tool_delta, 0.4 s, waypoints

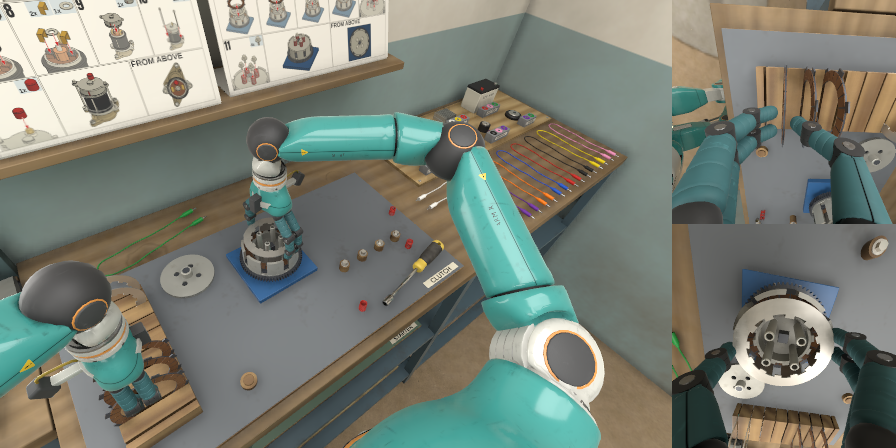R -82 579 500, -2 100 0, 78 1 -62, 102, tips 0 -62 146, 12 57 147, -12 58 147. L -233 564 188, -1 100 0, -61 0 79, 13, tips 0 16 145, 12 -15 147, -12 -15 147. Base. Camera 692, 7 73 68, 100 -9 0

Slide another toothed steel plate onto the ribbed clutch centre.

R500500500500500500499t500499500i500500501m500500501 L500500501500500500490t500495500i500506500m500505500
